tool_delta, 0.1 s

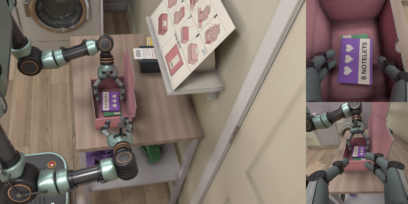R -37 1007 742, -20 31 93, 98 0 21, 33, tips 0 -26 146, 12 24 147, -12 24 147. L -78 1122 959, 12 84 -53, -99 7 -10, 87, tips 0 52 145, 12 -52 146, -12 -52 146. Base. Camera 1967, 8 76 64, 99 -10 0

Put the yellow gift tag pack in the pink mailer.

R500500500500500500499t500500500i500500500m500500500 L491507439501501498507t500504500i500497500m500497500 B500500500
